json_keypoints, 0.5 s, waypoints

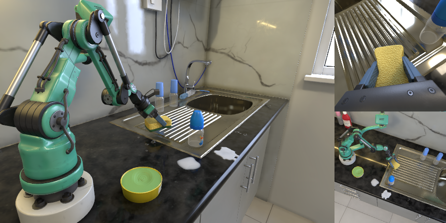R 249 354 54, 62 25 -74, 37 -93 -1, 48. Camera 185 -375 342, 12 94 -32, 99 -12 2
{"arm": {"points": [175.1, 323.8, 143.6, 236.7, 385.8, 54.5, 261.9, 322.2, 54.0]}}

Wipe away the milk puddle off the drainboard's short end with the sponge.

{"arm": {"points": [178.9, 237.5, 139.0, 259.6, 268.6, 49.8, 258.7, 204.2, 49.8]}}
